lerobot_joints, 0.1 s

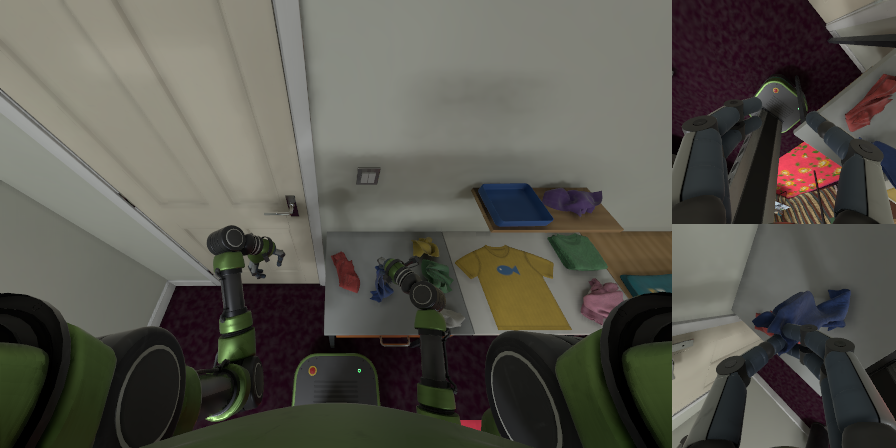R joints 6 -27 124 50 -46 113, 439 -174 1035, 47 13 -87, -68 -58 -45, 0, tips 0 -6 146, 12 7 146, -12 7 147. L joints 13 -4 118 37 -99 125, 436 236 1047, -9 -1 -100, 57 -82 -4, 49, tips 0 34 145, 12 -32 146, -12 -32 146. Torso joints 802. Base. Head 0 55. Camera 104 0 1798, 57 0 -82, 0 -100 0
{"right_j1.pos": 6.4, "right_j2.pos": -27.4, "right_j3.pos": 124.4, "right_j4.pos": 50.2, "right_j5.pos": -46.4, "right_j6.pos": 112.9, "right_grip.pos": 0, "right_thumb_x.pos": 0.0, "right_thumb_y.pos": -5.7, "right_thumb_z.pos": 145.6, "right_index_x.pos": 11.5, "right_index_y.pos": 7.0, "right_index_z.pos": 145.8, "right_middle_x.pos": -11.5, "right_middle_y.pos": 6.7, "right_middle_z.pos": 147.2, "left_j1.pos": 12.8, "left_j2.pos": -3.5, "left_j3.pos": 117.5, "left_j4.pos": 36.8, "left_j5.pos": -99.3, "left_j6.pos": 124.9, "left_grip.pos": 39, "left_thumb_x.pos": 0.0, "left_thumb_y.pos": 33.6, "left_thumb_z.pos": 145.1, "left_index_x.pos": 11.5, "left_index_y.pos": -32.1, "left_index_z.pos": 146.3, "left_middle_x.pos": -11.5, "left_middle_y.pos": -32.2, "left_middle_z.pos": 146.2, "t1.pos": 802.5, "forward.pos": 0.0, "left.pos": 0.0, "turn_left.pos": 0.0, "pan.pos": -0.1, "tilt.pos": 55.0}

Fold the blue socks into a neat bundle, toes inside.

{"right_j1.pos": 5.4, "right_j2.pos": -26.7, "right_j3.pos": 130.7, "right_j4.pos": 45.2, "right_j5.pos": -56.7, "right_j6.pos": 111.9, "right_grip.pos": 0, "right_thumb_x.pos": 0.0, "right_thumb_y.pos": 25.5, "right_thumb_z.pos": 124.7, "right_index_x.pos": 11.5, "right_index_y.pos": -15.8, "right_index_z.pos": 133.6, "right_middle_x.pos": -11.5, "right_middle_y.pos": -19.5, "right_middle_z.pos": 132.1, "left_j1.pos": 12.8, "left_j2.pos": -3.5, "left_j3.pos": 117.5, "left_j4.pos": 36.8, "left_j5.pos": -99.3, "left_j6.pos": 124.9, "left_grip.pos": 38, "left_thumb_x.pos": 0.0, "left_thumb_y.pos": 33.4, "left_thumb_z.pos": 145.1, "left_index_x.pos": 11.5, "left_index_y.pos": -32.0, "left_index_z.pos": 146.4, "left_middle_x.pos": -11.5, "left_middle_y.pos": -32.1, "left_middle_z.pos": 146.3, "t1.pos": 802.5, "forward.pos": -0.1, "left.pos": 0.1, "turn_left.pos": 0.0, "pan.pos": -0.1, "tilt.pos": 55.0}
